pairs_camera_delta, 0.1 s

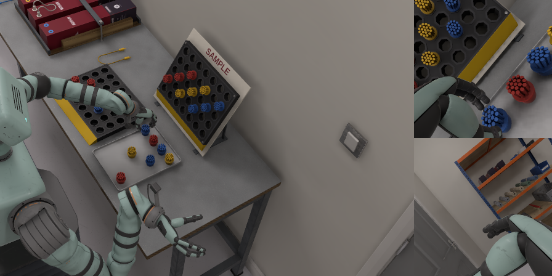R -18 251 1418, 98 6 19, 7 78 -62, 81, tips 13 -10 103, 18 89 104, 3 90 105. L -240 -45 2120, -8 61 79, -87 35 -36, 36, tips 12 -15 104, 20 -64 105, 6 -64 105. Base. Camera 2491, 11 -62 -78

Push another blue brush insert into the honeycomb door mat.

R: position x=-1 y=+0 z=+0 | L: position x=-1 y=+6 z=+7 rotation rx=+0.1 ry=+0.1 rz=-0.1 grip=-9 thumb thumb_x=+0 thumb_y=-5 thumb_z=+0 index index_x=+0 index_y=+4 index_z=+0 middle middle_x=+0 middle_y=+5 middle_z=+0 | base forward=+0 left=+0 turn_left=+0.0
